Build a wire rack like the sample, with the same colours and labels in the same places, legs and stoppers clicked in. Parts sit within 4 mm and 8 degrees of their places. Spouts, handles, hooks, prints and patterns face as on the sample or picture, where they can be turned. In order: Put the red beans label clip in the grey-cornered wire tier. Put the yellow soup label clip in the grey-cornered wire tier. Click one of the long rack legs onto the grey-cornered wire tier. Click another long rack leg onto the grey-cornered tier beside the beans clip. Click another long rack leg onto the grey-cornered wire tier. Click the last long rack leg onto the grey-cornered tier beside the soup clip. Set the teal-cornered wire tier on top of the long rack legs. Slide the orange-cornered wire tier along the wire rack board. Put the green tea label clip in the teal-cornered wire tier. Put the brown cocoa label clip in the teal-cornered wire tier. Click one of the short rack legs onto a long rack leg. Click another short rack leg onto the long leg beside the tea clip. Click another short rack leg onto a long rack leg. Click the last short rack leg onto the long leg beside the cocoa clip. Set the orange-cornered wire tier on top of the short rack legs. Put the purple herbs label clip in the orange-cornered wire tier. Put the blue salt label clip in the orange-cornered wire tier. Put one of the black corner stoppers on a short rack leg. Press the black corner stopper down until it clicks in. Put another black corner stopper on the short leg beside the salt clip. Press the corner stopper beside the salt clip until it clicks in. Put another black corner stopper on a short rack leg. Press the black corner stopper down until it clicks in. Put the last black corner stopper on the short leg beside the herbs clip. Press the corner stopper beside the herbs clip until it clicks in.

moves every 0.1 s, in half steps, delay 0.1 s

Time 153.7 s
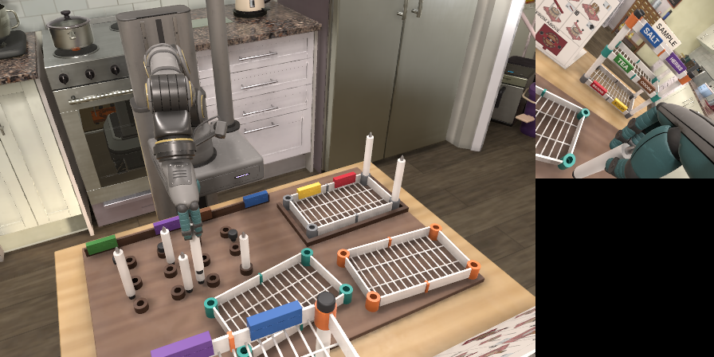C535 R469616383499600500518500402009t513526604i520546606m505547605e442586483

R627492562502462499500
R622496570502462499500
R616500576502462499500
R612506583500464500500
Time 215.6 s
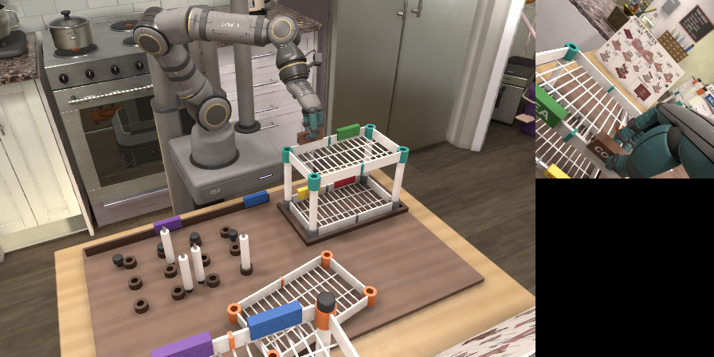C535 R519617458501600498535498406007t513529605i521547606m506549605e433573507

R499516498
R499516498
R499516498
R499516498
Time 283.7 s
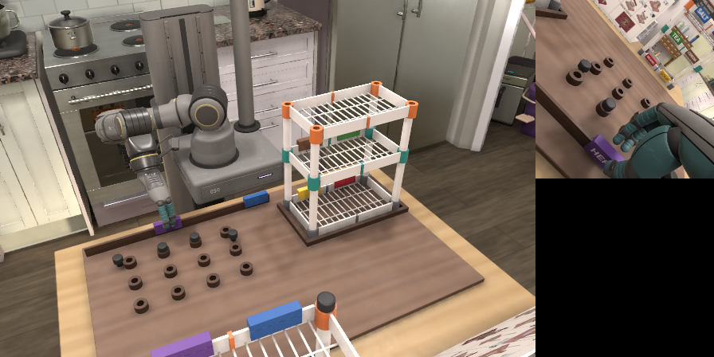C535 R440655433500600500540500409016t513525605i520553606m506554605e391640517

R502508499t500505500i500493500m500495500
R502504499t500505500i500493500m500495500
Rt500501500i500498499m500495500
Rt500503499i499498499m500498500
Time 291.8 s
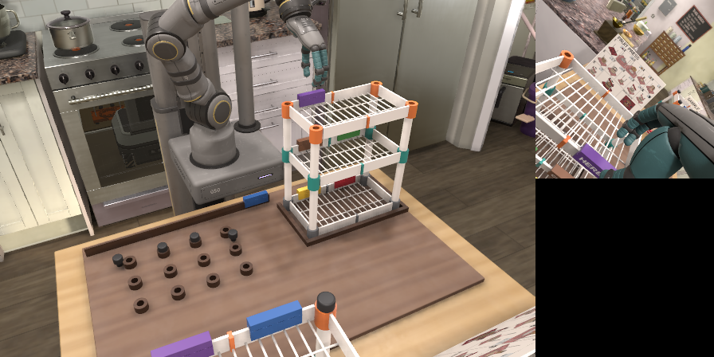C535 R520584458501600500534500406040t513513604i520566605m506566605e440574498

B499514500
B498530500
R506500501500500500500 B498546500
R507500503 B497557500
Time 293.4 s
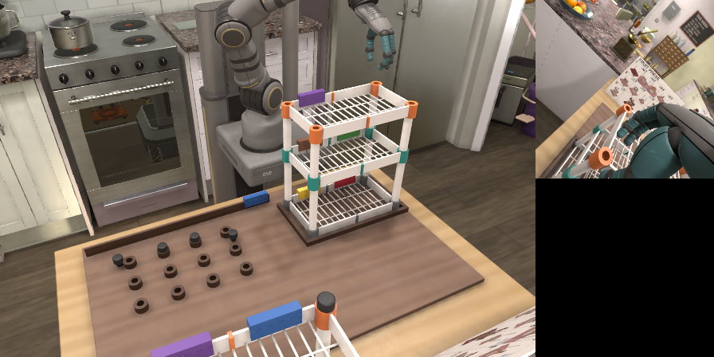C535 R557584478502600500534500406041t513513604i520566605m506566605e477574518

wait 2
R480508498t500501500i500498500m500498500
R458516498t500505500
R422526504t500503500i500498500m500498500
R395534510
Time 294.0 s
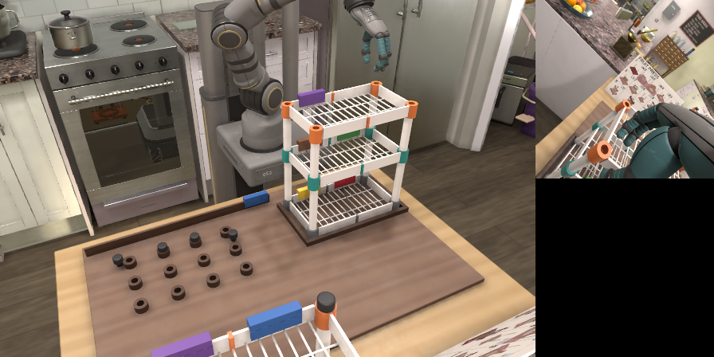C535 R552586478502600500534500406036t513515604i520564605m506564605e471576517

R374542511500498500500t500506499i500496499m500496499
R366550509t500501500i500499500m500499500
R365558500501496502500t500505500i500497500m500497500
R368566493t500499500i500499500m500500501
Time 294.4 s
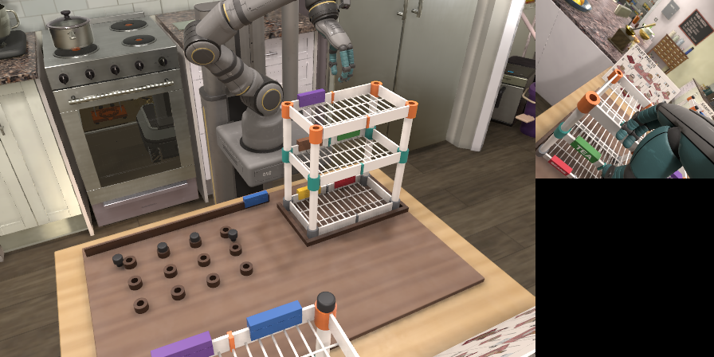C535 R531594479502600500535499406031t513518604i520562605m506562605e452587517

R373576483502496503500t500499500i500499500
R381582476499496503500
R387590467499496503500e426610528
R395594458499496503500
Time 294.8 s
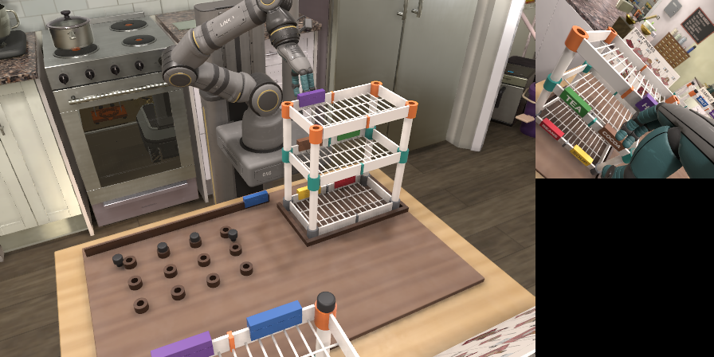C535 R513605477501600500537499407031t513518604i520561605m506562606e440599520

R404598449501496502500
R413604441501496502500
R423608438
R433612431499496503500e479590523
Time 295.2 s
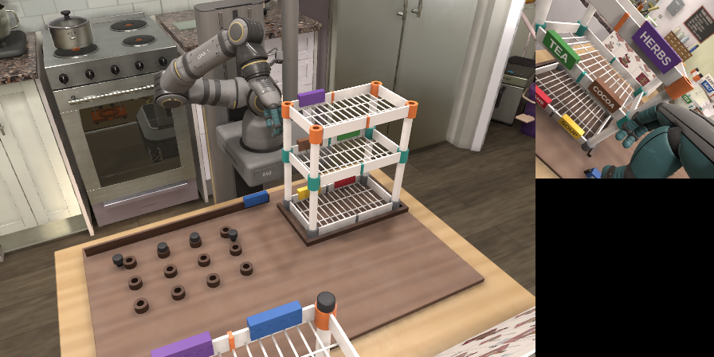C535 R498621468501600500539500408031t513518604i520561605m506562606e431617525

R445612431
R458612434
R472598449
R484578467
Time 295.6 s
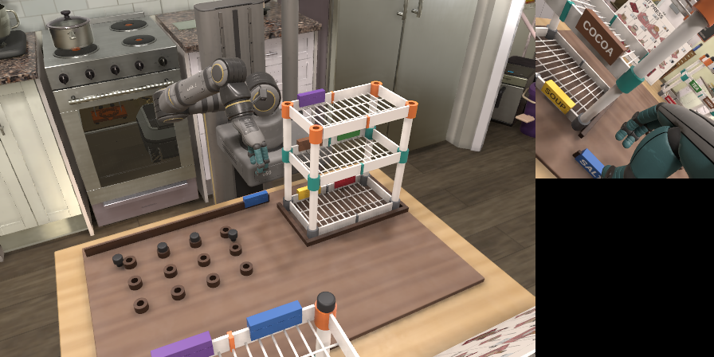C535 R488641457500600500541500409031t513518604i520561605m506562606e428632529

R494548483
hold
hold
hold
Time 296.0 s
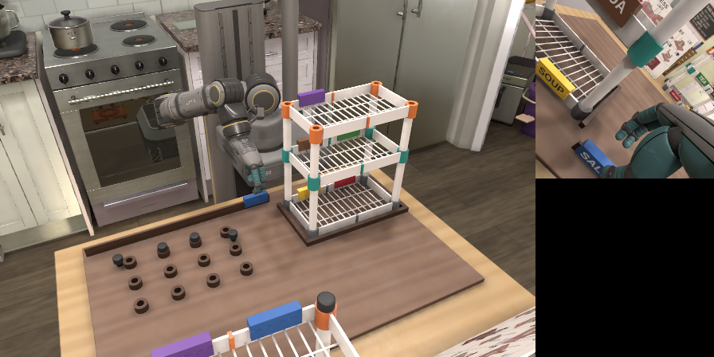C535 R488647454500600500541500409031t513518604i520561605m506562606e428635530

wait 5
R503516498t500504500i500495500m500494499e500518500
R504534500
R504548500i500495500m500494500
R503548498t500503500i500495500m500495500
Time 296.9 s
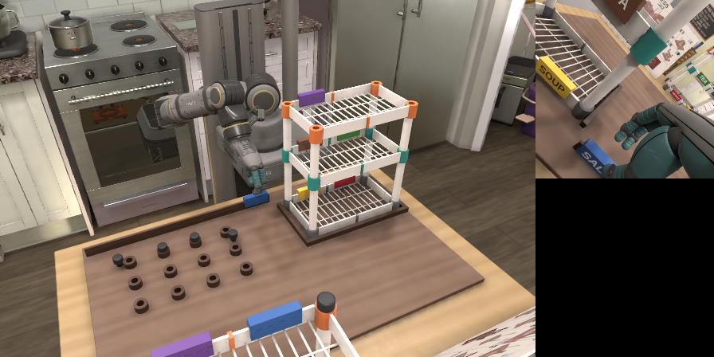C535 R488649454500600500541500409025t513520604i520558605m506558605e428637530

R502536499t500503500i500495500m500495500
Ri500495500m500495500
R500510500t500503500i500495500m500495500
Rt500503500i500495500m500495500
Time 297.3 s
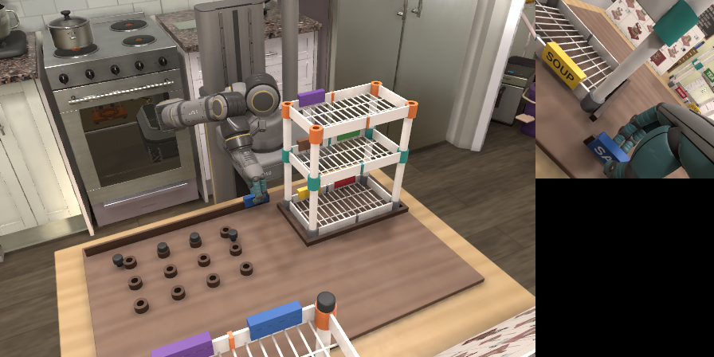C535 R488656454500600500541500409015t513523604i520552605m506551605e428640532

Rt500503501i500495500m500495500
Rt500503501i500496500m500500499
Rt500504500i500500499m500500499
R500502500t500502499i500497499m500497499
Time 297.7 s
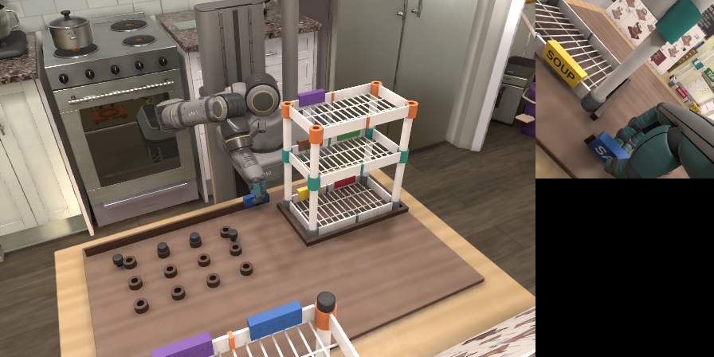C535 R488656454500600500541500409010t513526605i520548606m506549605e428640532

Rt500506498i499495498m499494499
Rt501510497i498492498m499492498
R502490499t501512496i498492497m499492497
R500472500
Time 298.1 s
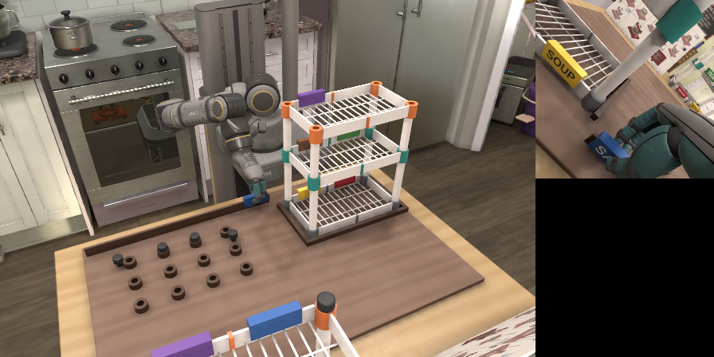C535 R488656454500600500541500409008t513527604i520547606m505547606e428640532

R502446503
R506418510e500464481
R518396524e503452475
R531384537
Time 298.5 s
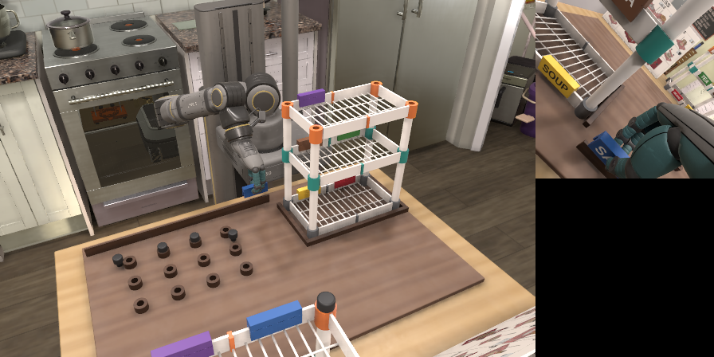C535 R489645456500600500540500409007t513527604i520547605m505547606e428635529

R540382548
R549384554502498499500
R555384553
R560384550e525418468
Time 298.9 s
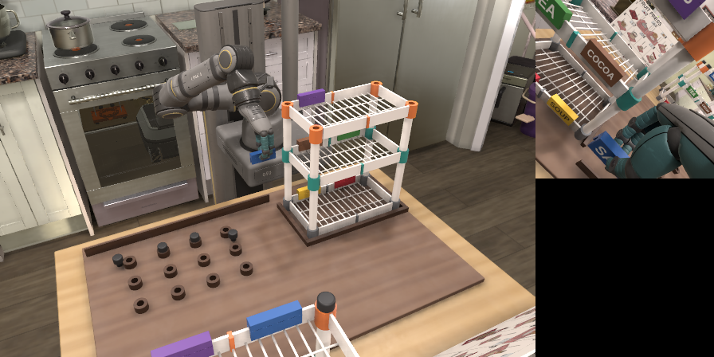C535 R494628463500600500541500409007t513527604i520547605m505547606e429626526

R564384542e533402477
R570386536e541392486
R575388528500500500500
R580390522
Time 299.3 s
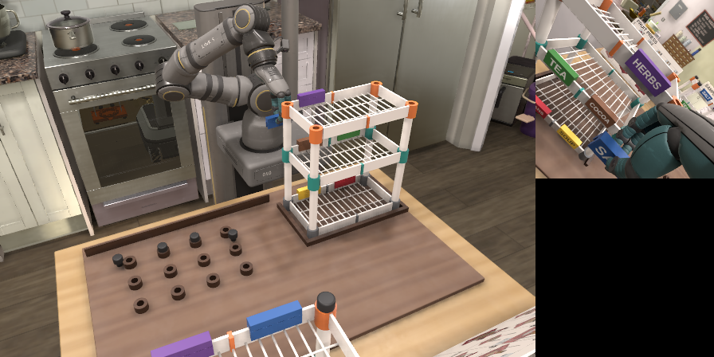C535 R506607471500600500541500409007t513527604i520547605m505547606e436606522

R587394511
R594398502
R602408492
R611422484
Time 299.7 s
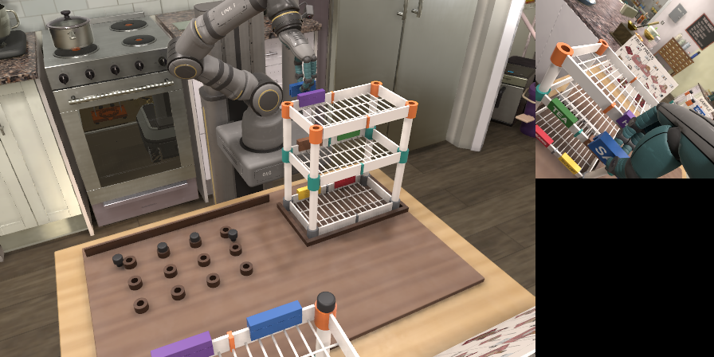C535 R521590472500600500541501409007t513527604i520547605m505547606e449590518

R615446479
R612476479
R591504483
R562526489
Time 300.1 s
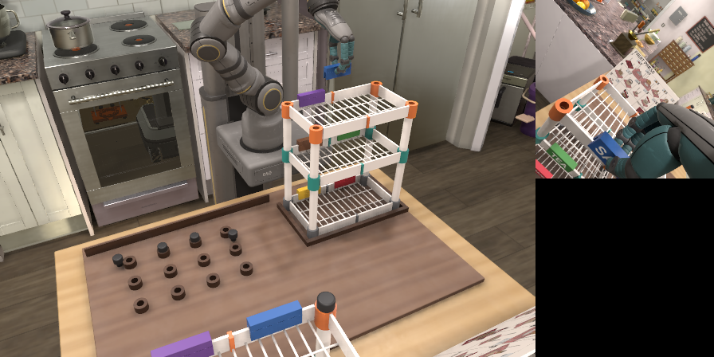C535 R537584470499600501541501409007t513527604i520547605m505547606e461581516

R533532493
hold
hold
hold
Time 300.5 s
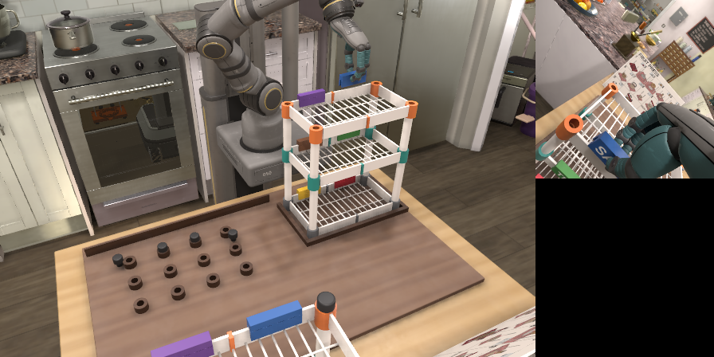C535 R543588469500600500541500409007t513527604i520547605m505547606e465580515

hold
R499500498
R501504497497498502500
R502508496495498503500
R503512498496498505500
R501514497
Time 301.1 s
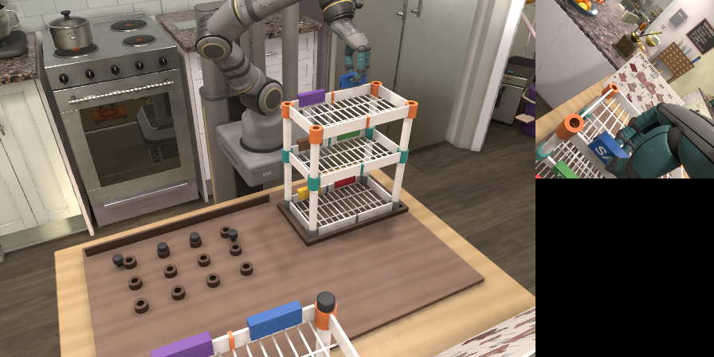C535 R543589469499600498542499409007t513527604i520547605m505547606e465580515

R499514498
R499514498
R499514498
R500514500
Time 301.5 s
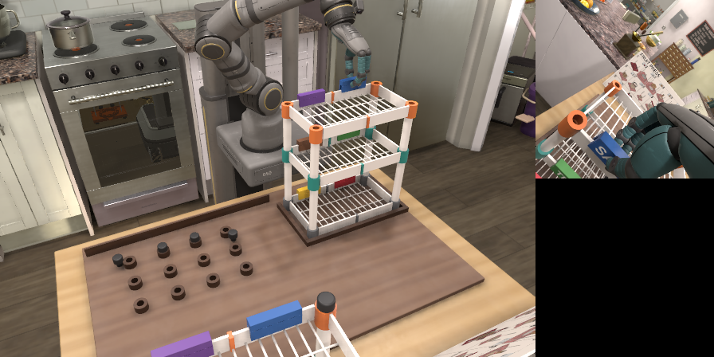C535 R543591469498600498542499409007t513527604i520547605m505547606e464580515

R500516500t500513496i499494498m500494497
R500516500
R501516497e493510493
R501516497
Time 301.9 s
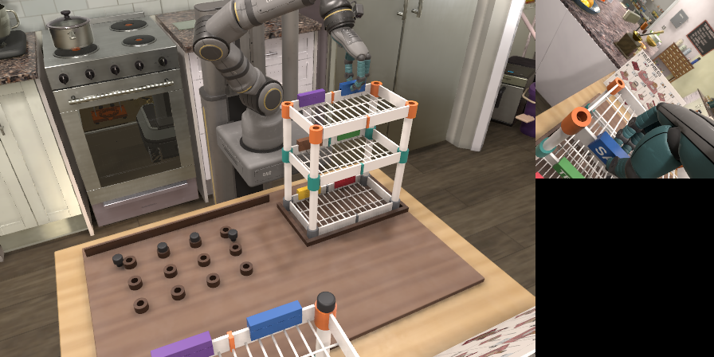C535 R543593469498600498542499409007t513527604i520547605m506547605e464581515

hold
R501500497
hold
hold
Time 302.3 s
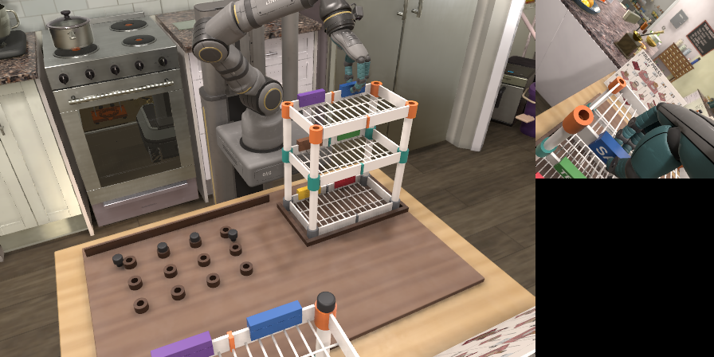C535 R543594469498600498542499409007t512527604i520546605m506546605e463582514

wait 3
R499500498t501510497i499496499m499496498
Rt500504499i500498499m500498499
R499498498t500499500i500501500m500501500
R499494498t500499500
R499480498t500498500i500502500m500502500
R496464498t500498500i500502500m500502500
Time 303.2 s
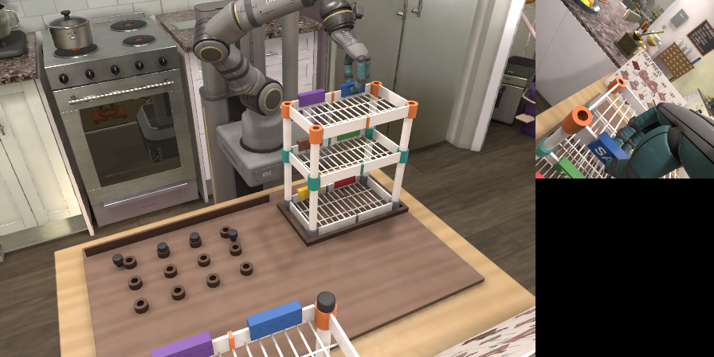C535 R543594469498600498542499409011t513525605i520548605m506548606e464581514

R483444492t500495500i500506500m500506500
R463434483t500491500i500512500m500513500
R433438469500502500500t500487500i500516500m500516500
R407450457500506500500t500491500
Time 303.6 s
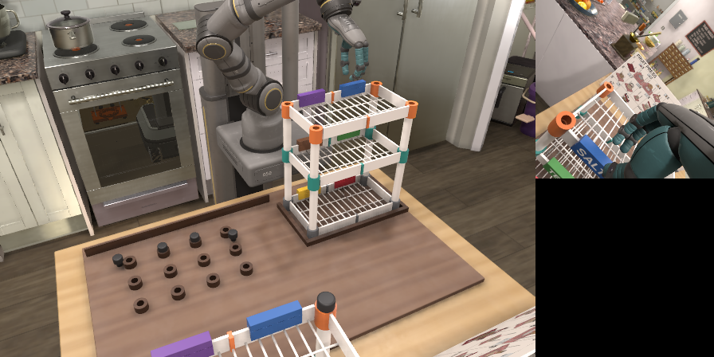C535 R539584467498600498542499409031t512516605i520559605m506560606e465580515

R386474447500510500500t500496500
R377496443500514500500
R375520441500518500500
R378538442500522500500e441538511
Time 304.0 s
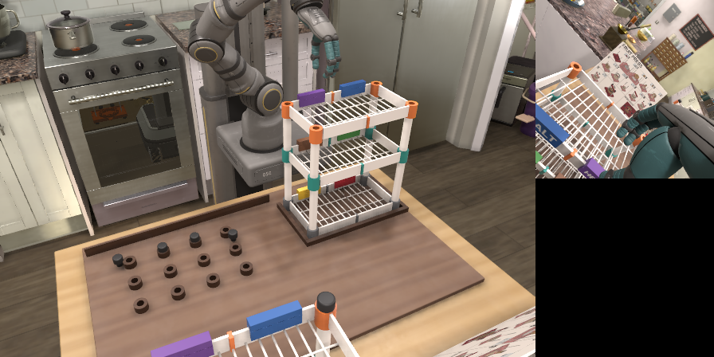C535 R522581459498600498537499407041t512512605i520566605m506566605e460582516

R384552443500524500500e441540511
R388562443500526500500e444542512
R394572444500528500500
R400580443502528499500
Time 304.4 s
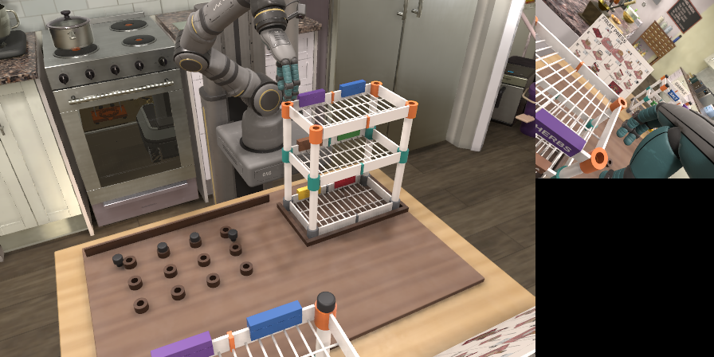C535 R502591448499600498523499403041t512512605i520566605m506566605e449590518

R405586444502528499500
R410592443502528499500
R418598445499528498500e464542511
R424604447499526498500
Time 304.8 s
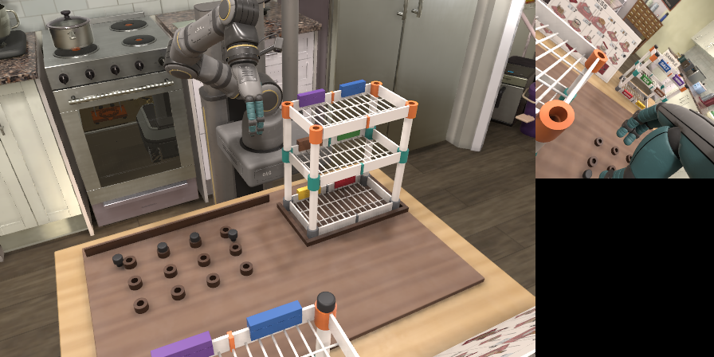C535 R488603440499600500509500400041t512512605i520566605m506566605e444594520

R433610446499524498500
R441614448500522500500
R455620448500520500500e483538492
R469624451500518500500e486540485
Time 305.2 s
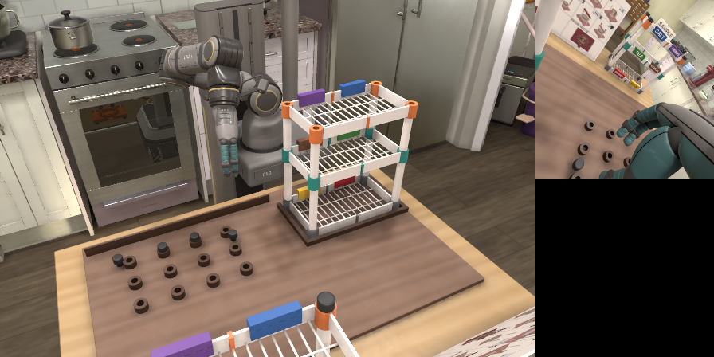C535 R477623431500600500494500400041t512512605i520566605m506566605e438602521

R488626458500514500500e488542481
R500620467
R508602479
R507578489
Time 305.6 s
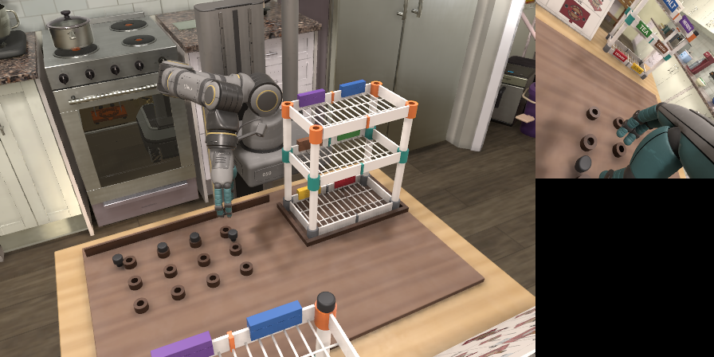C535 R475643425500600500488500401041t512512605i520566605m506566605e437608518

R504546495
R503522498
hold
hold
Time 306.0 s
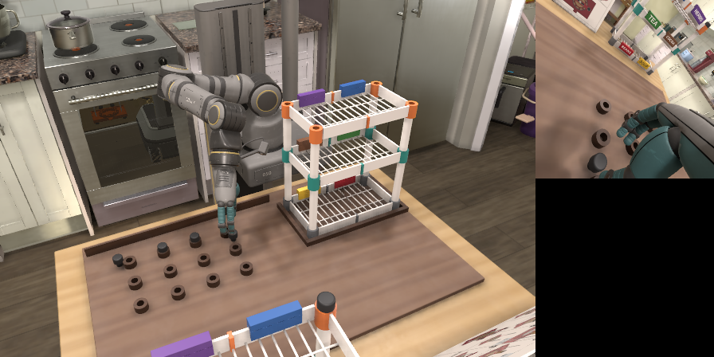C535 R476649424500600500488500401041t512512605i520566605m506566605e436610518

hold
R501514502t500504500i500497500m500497500
R502528503t500506500i500495500m500495500
R502542503i500495500m500494500e492518503
R501542502500502500500t500505500i500495500m500494500e493520500
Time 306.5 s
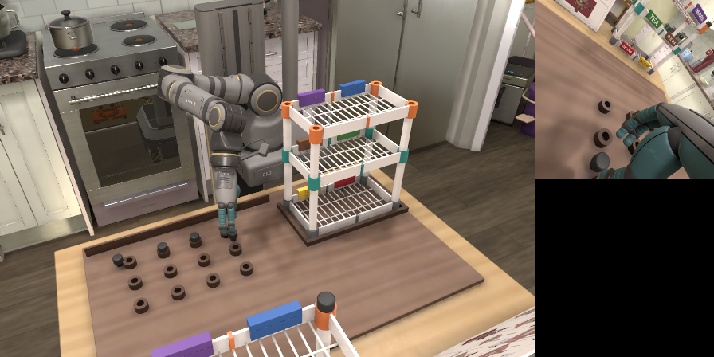C535 R476651424500600500488500401036t512515605i520564605m506564605e436610518

R500532500t500505500i500495500m500494500
Ri500495500m500494500
R500508500t500505500i500495500m500494500
Rt500505500i500495500m500494500
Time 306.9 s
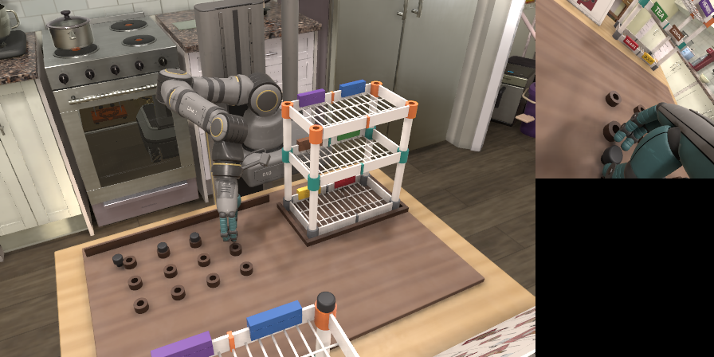C535 R476656425500600500487500401024t513520605i520558605m506557606e435613518

R500502500t500505500i500494500m500494500
Rt500505500i500494500m500494500
Rt500500499i499494500m500499500
Rt500505498i499498499m499497498
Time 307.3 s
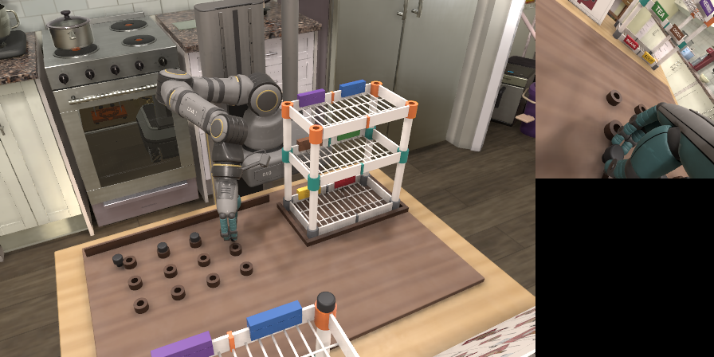C535 R476657425500600499487499401015t513524605i521552606m506551606e435613518

Rt501512496i499497498m499495497
Rt502517496i499496498m499494497
R502500499t501513497m500495498
Rt501511497
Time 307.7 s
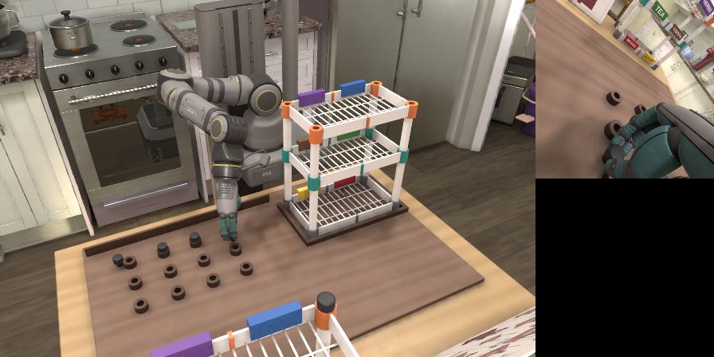C535 R476657425500600500487500401013t513525604i520551605m505550605e435613518

R502488499
R502470499i499494498
R499438498
R499406498e512470500
